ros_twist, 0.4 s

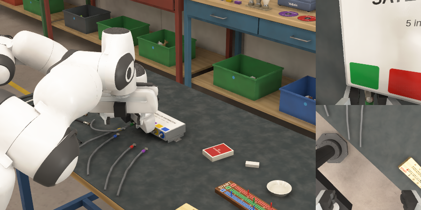R 586 -97 270, 5 10 -99, 84 -54 -1, 80. L 795 278 38, 13 37 -92, 20 -92 -34, 21. Camera 48 -1336 968, 42 80 -44, 88 -48 -3

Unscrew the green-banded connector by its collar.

right_twist: {linear: {x: 0.000, y: 0.001, z: -0.001}, angular: {x: 0.00, y: 0.00, z: 0.00}}
right_gripper: {position: 0.080}
left_twist: {linear: {x: 0.001, y: -0.001, z: 0.001}, angular: {x: 0.05, y: 0.01, z: 0.00}}
left_gripper: {position: 0.007}
